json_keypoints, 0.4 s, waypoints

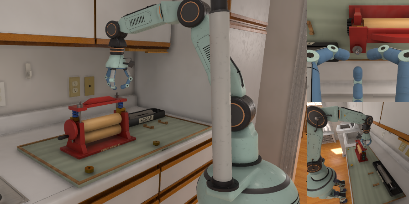R 491 97 237, -1 0 -100, 49 87 0, 34, tips 0 -25 133, 23 13 133, -21 12 133. Base. Camera -379 868 426, 63 -75 -21, -76 -65 4
{"arm": {"points": [491.3, 96.7, 357.0, 477.3, 73.2, 237.0, 503.9, 120.4, 236.9], "thumb": [0.0, -25.1, 132.6], "index": [22.6, 12.9, 133.3], "middle": [-21.0, 12.1, 132.9]}, "base": [0.0, 0.0, 0.000]}

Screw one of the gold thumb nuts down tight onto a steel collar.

{"arm": {"points": [492.3, 97.8, 365.0, 478.1, 74.4, 245.1, 504.7, 120.5, 244.8], "index": [21.6, 11.9, 132.3], "middle": [-22.0, 12.1, 132.9]}, "base": [-0.3, -0.3, 0.000]}
